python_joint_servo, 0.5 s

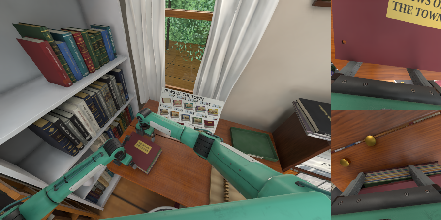R joints 49 -2 -65 56 -130 85 -95, 605 96 37, -10 8 -99, -57 -82 0, 110. L joints 19 37 -49 111 36 -88 16, 455 201 34, 9 -8 -99, -58 -82 1, 110. Torso joints 738. Base. Head -6 45. Camera 139 22 775, 70 -9 -71, -10 -99 2
right.servo_j([0.861, -0.040, -1.126, 0.984, -2.262, 1.492, -1.655])
right.gripper.move(0.110)
left.servo_j([0.336, 0.646, -0.855, 1.940, 0.635, -1.539, 0.279])
left.gripper.move(0.110)
torso.move(0.738)
base.move(0.000, 0.000, 0.000)
head.move(-0.104, 0.787)

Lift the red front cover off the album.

right.servo_j([0.880, -0.027, -1.106, 1.008, -2.239, 1.522, -1.665])
left.servo_j([0.329, 0.651, -0.853, 1.948, 0.621, -1.527, 0.290])
head.move(-0.105, 0.790)
